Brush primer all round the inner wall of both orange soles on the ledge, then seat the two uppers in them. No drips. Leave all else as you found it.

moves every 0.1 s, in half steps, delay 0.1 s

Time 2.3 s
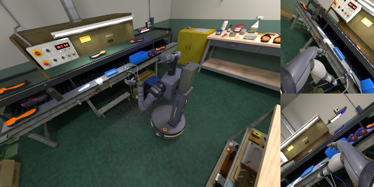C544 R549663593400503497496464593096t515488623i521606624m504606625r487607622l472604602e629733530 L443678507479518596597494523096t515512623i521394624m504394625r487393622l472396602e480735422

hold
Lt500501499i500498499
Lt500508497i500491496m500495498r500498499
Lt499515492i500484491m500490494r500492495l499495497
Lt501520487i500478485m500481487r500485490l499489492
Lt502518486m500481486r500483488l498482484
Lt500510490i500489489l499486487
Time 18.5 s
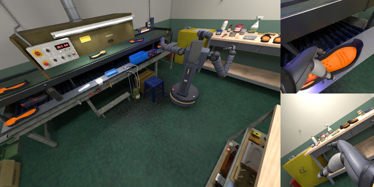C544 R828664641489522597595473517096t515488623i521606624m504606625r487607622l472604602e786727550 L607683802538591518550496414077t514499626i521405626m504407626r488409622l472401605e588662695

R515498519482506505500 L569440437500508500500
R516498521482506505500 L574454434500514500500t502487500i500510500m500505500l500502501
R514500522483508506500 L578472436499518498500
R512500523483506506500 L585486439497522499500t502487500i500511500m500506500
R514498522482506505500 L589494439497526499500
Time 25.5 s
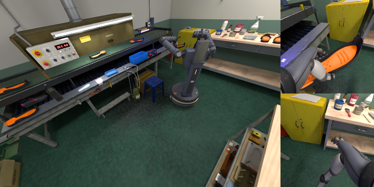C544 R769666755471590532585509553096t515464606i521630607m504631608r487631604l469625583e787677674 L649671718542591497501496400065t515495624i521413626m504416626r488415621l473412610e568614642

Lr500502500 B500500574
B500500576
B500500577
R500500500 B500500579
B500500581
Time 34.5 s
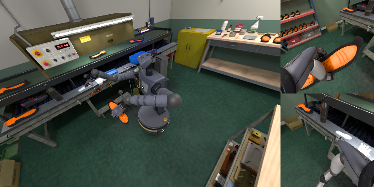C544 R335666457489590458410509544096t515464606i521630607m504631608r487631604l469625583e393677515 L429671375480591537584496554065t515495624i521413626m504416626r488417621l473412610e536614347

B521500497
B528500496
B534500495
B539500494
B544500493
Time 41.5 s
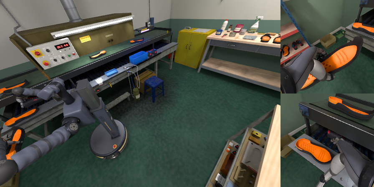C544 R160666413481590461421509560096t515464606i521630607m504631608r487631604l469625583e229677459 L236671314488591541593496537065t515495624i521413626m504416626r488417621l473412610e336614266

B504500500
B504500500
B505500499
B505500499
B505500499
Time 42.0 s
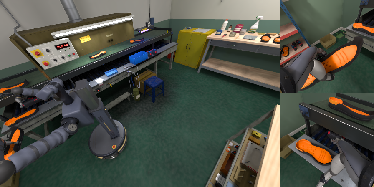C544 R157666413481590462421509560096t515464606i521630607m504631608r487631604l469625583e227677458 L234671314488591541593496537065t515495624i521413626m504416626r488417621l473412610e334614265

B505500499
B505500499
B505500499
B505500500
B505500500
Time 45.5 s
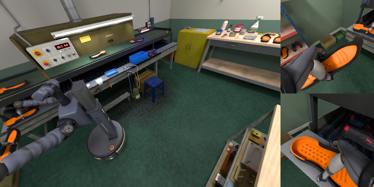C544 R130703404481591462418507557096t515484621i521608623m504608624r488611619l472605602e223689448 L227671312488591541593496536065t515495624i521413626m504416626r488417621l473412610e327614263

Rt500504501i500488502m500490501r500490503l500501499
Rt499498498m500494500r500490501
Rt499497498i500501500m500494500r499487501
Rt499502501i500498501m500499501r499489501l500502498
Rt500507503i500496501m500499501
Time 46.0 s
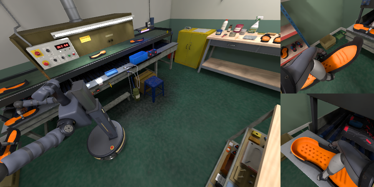C544 R130703404481591462418506557096t515484621i521599625m504597625r488596621l472606601e223689448 L227671312488591541593496536065t515495624i521413626m504416626r488417621l473412610e327614263

Rt500512504i500492501m500498501
Rt500513503m500497500l500501500
Rt499512503m500497500
Ri500493501
Rt499514504i500488501m500492500
hold
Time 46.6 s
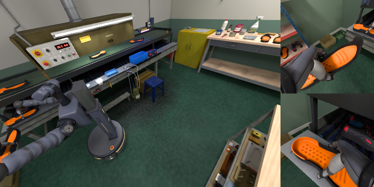C544 R130702404481591462418507557094t516488623i521596626m504597626r488596621l472607600e223689448 L228671312488591541593496536065t515495624i521413626m504416626r488417621l473412610e327614263

hold
hold
hold
Rt498513503r500497500
R500504500
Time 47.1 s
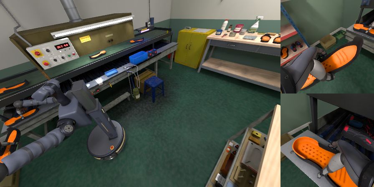C544 R130702404481590462418507557089t516490624i521594626m504594626r488594621l472607600e223689448 L228671312488591541593496536065t515495624i521413626m504416626r488417621l473412610e327614263

R502496499
R503484498t498511502i500491500r500497500
R506464491e494480502
R515440483t500508502r500497500
R530422469499498503500t501509502i500492500m500495499r500496500
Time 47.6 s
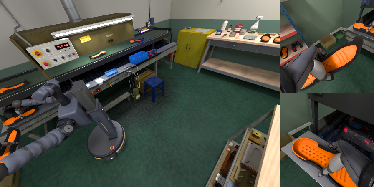C544 R131696402481591462418507557083t513493624i521591626m504592626r488591621l472607600e221686448 L227671312488591541593496536065t515495624i521413626m504416626r488417621l473412610e327614263

R544418453500496500500
R550424449500488500500
R552434455500476500500
R548450467500468500500t502509502i500493500m500497500r500497500
R542464476500464500500
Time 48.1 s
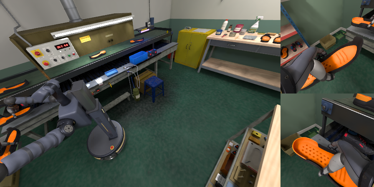C544 R143678391486590460412506546080t514494625i521589625m504590625r488589621l472607600e220681444 L227671312488591541593496536065t515495624i521413626m504416626r488417621l473412610e327614263

R538472481499462498500
R536472482499462498500
R531476485500468500500t501509501i499493500m500497500r500497500
R523480488500476500500
R513488494500486500500
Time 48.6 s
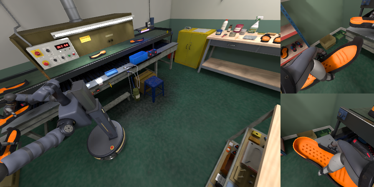C544 R153671385500591458401507514077t515496625i520588625m504588625r488587621l472607600e220680446 L227671312488591541593496536065t515495624i521413626m504416626r488417621l473412610e327614263

Rt500509501i500492500m500497500r500497500
hold
hold
B499500500
B494500500
Rt500509501i500493500m500497500r500498500 B488500500
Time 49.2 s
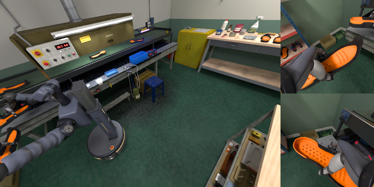C544 R154671385501591458401507512074t515497625i520587625m504587625r488586621l472607600e220680446 L227671312488591541593496536065t515495624i521413626m504416626r488417621l473412610e327614263

B481500500
B475500500
B469500500
Rr500498500 B464500500
Rt501507501 B458500500
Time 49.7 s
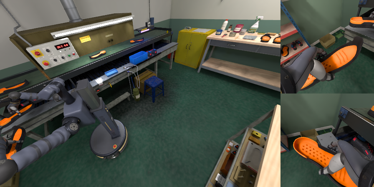C544 R164671388501591458401507512072t514499625i521586625m504586625r488585621l472607600e230680450 L238671316488591541593496536065t515495624i521413626m504416626r488417621l473412610e337614267

Rt501506501i500495500m500499500 B453500500
Rt501505500 B448500500
Rt501504500i500496500 B444500500
R503496501 B440500500
Rt501503500r500499500 B437500500
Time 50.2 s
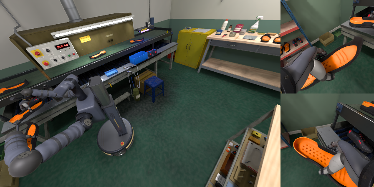C544 R193671398501591458401507512071t515499625i521585625m504586626r488584622l472607600e262680460 L267671325488591541593496536065t515495624i521413626m504416626r488417621l473412610e369614277

Rt500502500i500497500 B434500500
Rt500501500 B431500500
Ri500498500 B430500500
B429500500
R500502500t500503500i500508500m500506500r500508500l500492505 B428500500
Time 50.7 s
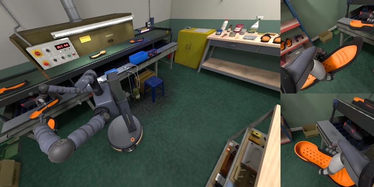C544 R225670408501591458401506512070t515499624i521583625m504585625r488584622l472607600e291679470 L299671336488591541593496536065t515495624i521413626m504416626r488417621l473412610e398614287

Rl500487507 B427500500
B428500500
Rl501493503 B430500500
B431500500
B433500500
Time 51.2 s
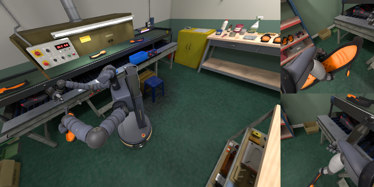C544 R263671421501591458401506512073t515502624i521591626m504591625r488591622l472594607e328680482 L336671348488591541593496536065t515495624i521413626m504416626r488417621l473412610e435614299

Rl500499501 B436500500
B439500500
B443500500
B447500500
B452500500
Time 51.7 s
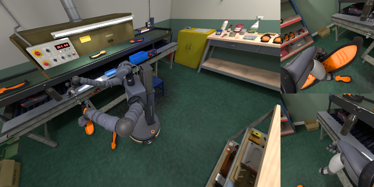C544 R299671432501591458401506512073t515502624i521591626m504591625r488592622l473592608e367680495 L372671360488591541593496536065t515495624i521413626m504416626r488417621l473412610e474614312

Rl499502499 B457500500
B462500500
B468500500
B474500500
B480500500
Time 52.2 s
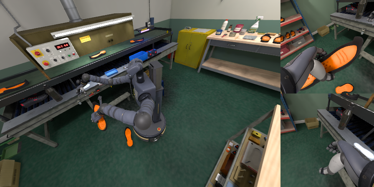C544 R319671439501591458401506512073t515502624i521591626m504591625r488592622l473590609e386680501 L392671367488591541593496536065t515495624i521413626m504416626r488417621l473412610e493614318

B486500500
B492500500
B497500499
B500500493
B501500484
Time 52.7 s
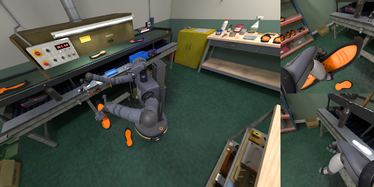C544 R324671441501591458401506512073t515502624i521591626m504591625r488592622l473590609e390680503 L397671369488591541593496536065t515495624i521413626m504416626r488417621l473412610e496614319

B500500475
R500498504 B500500467
L499498503 B500500459
R502500503 L499498503 B500500451
B500500444
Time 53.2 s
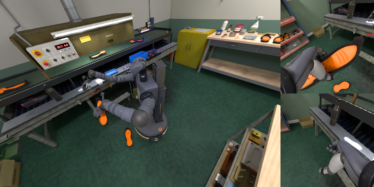C544 R325671463496591458403507524074t515502624i521591626m504591625r488592622l473590609e399680518 L389671382493590542597496524065t515495624i521413626m504416626r488417621l473412610e478614322

B500500438
R501498502 B500500433
B500500429
L501498502 B500500425
R501500502 B500500422
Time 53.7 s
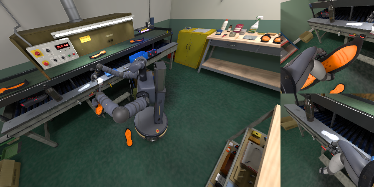C544 R335671507485591460412507547074t515502624i521591626m504591625r488592622l473590609e421680543 L377671413504590542600496499065t515495624i521413626m504416626r488417621l473412610e447613333

L501498502 B500500420
B500500419
B500500419
B500500420
B500500422
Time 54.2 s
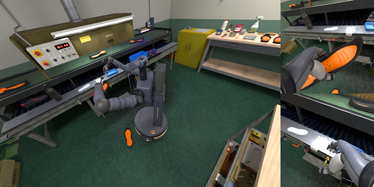C544 R359671552475591466428507569074t515502624i521591626m504591625r488592622l473590609e448680560 L373671449515591540596496472065t515495624i521413626m504416626r488417621l473412610e421613350

B500500424
B500500428
B500500433
B500500439
B500500444
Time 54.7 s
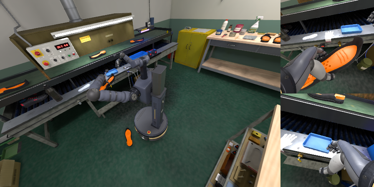C544 R398671591466591475453507588074t515502624i521591626m504591625r488592622l473590609e489680572 L380671489526591533583496444065t515495624i521413626m504416626r488417621l473412610e395613382

R499498498 L499498498 B500500451
B500500459
B500500467
R499500498 L500498496 B500500475
R499500498 B500500483
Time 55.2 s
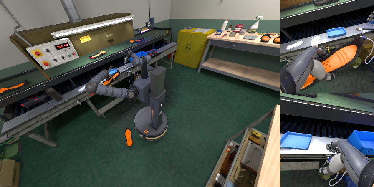C544 R421671605462591480467507594074t515502624i521591626m504591625r488592622l473590609e505680573 L388671507531591529573496432065t515495624i521413626m504416626r488417621l473412610e388613397

R496500498 B500500492
L499498498
R499498498
hold
hold
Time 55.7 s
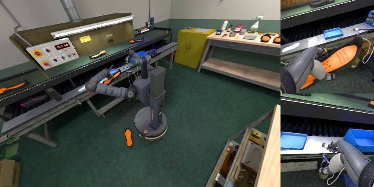C544 R426671607462591482470507595074t515502624i521591626m504591625r488592622l473590609e509680573 L390671510532591528571496430065t515495624i521413626m504416626r488417621l473412610e386614400

hold
B500500502
B499500508
B497500517
B496500526
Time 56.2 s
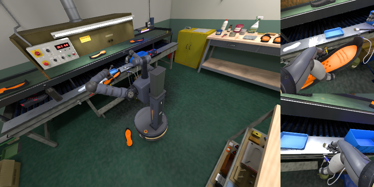C544 R424671606462591481468507595074t515502624i521591626m504591625r488592622l473590609e508680573 L390671509532591528572496431065t515495624i521413626m504416626r488417621l473412610e387614399

R498498497 L500498496 B495500533
B494500539
R499500498 B492500546
B491500553
R501498497 L501496497 B491500559
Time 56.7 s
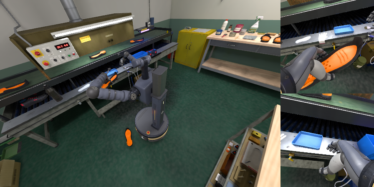C544 R400671587466591475453507588074t515502624i521591626m504591625r488592622l473590609e488680569 L383671486527591533583496444065t515495624i521413626m504416626r488417621l473412610e400614376

B490499564
R499500498 L499498498 B489499568
B489499572
B488499575
B487499578
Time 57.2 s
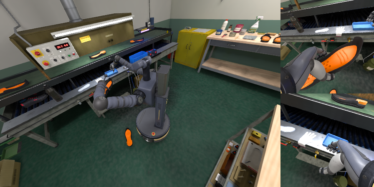C544 R371671551474591467431507572074t515502624i521591626m504591625r488592622l473590609e461680556 L381671448517590539595496468065t515495624i521413626m504416626r488417621l473412610e426614347

L502498499 B487499580
R502498499 B487499582
B487499583
B487499582
B487499581
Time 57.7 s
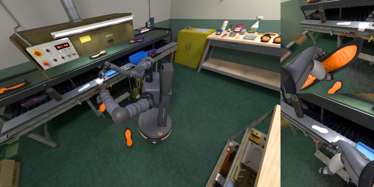C544 R351671505484591461414507550074t515502624i521591626m504591625r488592622l473590609e439680538 L390671410505590542600496496065t515495624i521413626m504416626r488417621l473412610e457614327

B488499579
B488499576
B489499573
B489499569
B490499564
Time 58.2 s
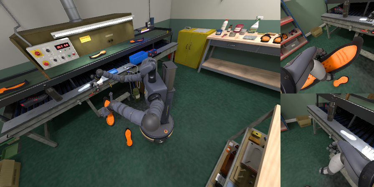C544 R346671449497591458402507521074t515502624i521591626m504591625r488592622l473590609e417680505 L413671371492590542596496527065t515495624i521413626m504416626r488417621l473412610e507614313

B490499558
R499498503 B491499553
L499498503 B493499547
R499500503 B494499540
R499502503 B495499533
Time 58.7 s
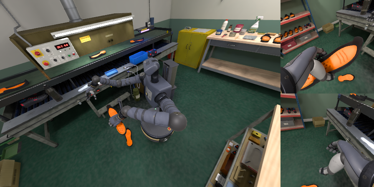C544 R351671418505591458400507503074t515502624i521591626m504591625r488592622l473590609e411679487 L431671353484590540590496544065t515495624i521413626m504416626r488417621l473412610e532614313

B496499525
B497499517
R498500504 L498498504 B498499510
hold
R499500503 L498498501
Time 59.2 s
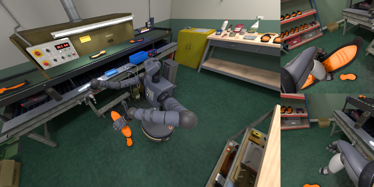C544 R354671407508591458400507495074t515502624i521591626m504591625r488592622l473590609e409680478 L439671348481590538586496551065t515495624i521413626m504416626r488417621l473412610e544614315

hold
hold
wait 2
B500500500
R500504500 L500504500
R500512500e500514500 L500512500e500514500
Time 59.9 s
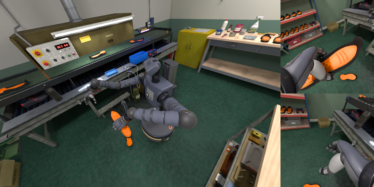C544 R354671407508591458400507495074t515502624i521591626m504591625r488592622l473590609e409680478 L438671347481591538586496551065t515495624i521413626m504416626r488417621l473412610e544614315

R501522502e500522500 L500520500e501524502
R500528500e500528500 L500524500e503530501
R500532500e500532500 L501530502e502534499
R501538502e500540500 L503538501e500538500
R501546502e501546502 L500546500e500540500
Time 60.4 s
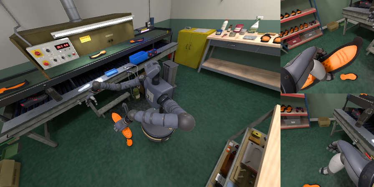C544 R354679407508591458400507495074t515502624i521591626m504591625r488592622l473590609e409686478 L438679348481591538586496551065t515495624i521413626m504416626r488417621l473412610e544620315

R500550500e501548502 L500548500e497542499
R500546500e501544502 L500544500e499542498
R500540500e500540500 L502538499e500540500
R502538499e500538500 L502536499e500540500
R502538499e500540500 L500538500e500540500
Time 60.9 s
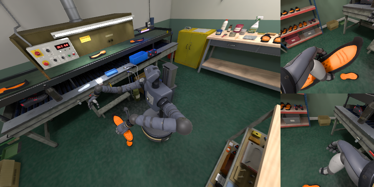C544 R354692407508591458400507496074t515502624i521591626m504591625r488592622l473590609e409700479 L438692347481591538586496551065t515495624i521413626m504416626r488417621l473412610e544633315

R501540502e500540500 L500540500e500540500
R501538502e500540500 L500536500e501538502
R500538500e500540500 L501538502e500540500
R500538500e499538498 L501538502e500540500
R500538500e500538500 L500536500e502540499
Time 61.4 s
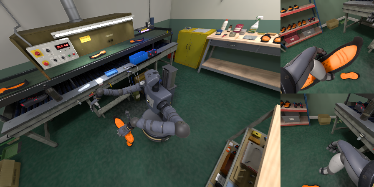C544 R354703407508591458400507496074t515502624i521591626m504591625r488592622l473590609e409712479 L438704348481591538586496551065t515495624i521413626m504416626r488417621l473412610e544645315

R501536502e500538500 L500534500e501538502
R501540502e500542500 L502538499e500540500
R500540500e500542500 L502540499e500540500
R500540500e500540500 L500538500e500540500
R500538500e500538500 L501536502e500540500
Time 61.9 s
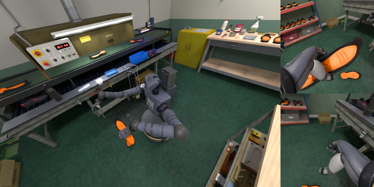C544 R354714407508591458400507495074t515502624i521591626m504591625r488592622l473590609e409723479 L438715347481590538586496551065t515495624i521413626m504416626r488417621l473412610e544655315

R500536500e500538500 L501536502e500538500
R500536500e500538500 L500536500e500538500
R500538500e500538500 L500536500e500538500
R501538502e500538500 L500534500e501538502
R501540502e500540500 L500538500e501540502
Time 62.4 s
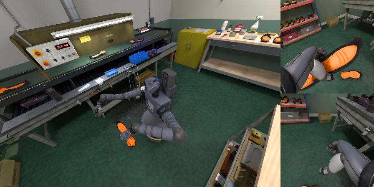C544 R354725407508591458400507495074t515502624i521591626m504591625r488592622l473590609e409733479 L438725348481590538586496551065t515495624i521413626m504416626r488417621l473412610e544666315

R500540500e500542500 L500540500e500542500
R500542500e500542500 L500540500e502542499
R500540500e500542500 L502540499e502542499
R500540500e500540500 L502538499e502542499
R500538500e500538500 L500536500e500540500
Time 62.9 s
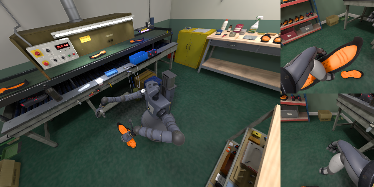C544 R354735407508591458400507496074t515502624i521591626m504591625r488592622l473590609e409742479 L438736347481591538586496551065t515495624i521413626m504416626r488417621l473412610e544675315

R501538502e500540500 L501538502e500538500
R501538502e500540500 L501538502e500538500
R502538499e500538500 L500536500e500538500
R502538499e500538500 L500536500e500538500
R500538500e500538500 L500536500e500538500
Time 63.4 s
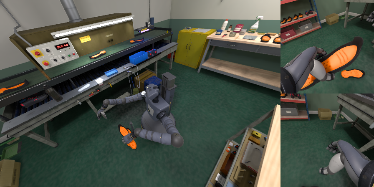C544 R354746407508591458400507495074t515502624i521591626m504591625r488592622l473590609e409753479 L438746347481591538586496551065t515495624i521413626m504416626r488417621l473412610e544686315

R500536500e500538500 L500536500e501538502
R500532500e499536498 L500532500e503540501
R500526500e498530497 L500524500e504538502
R500518500e499522498 L500516500e503526501
R501510502e500512500 L501508502e500514500
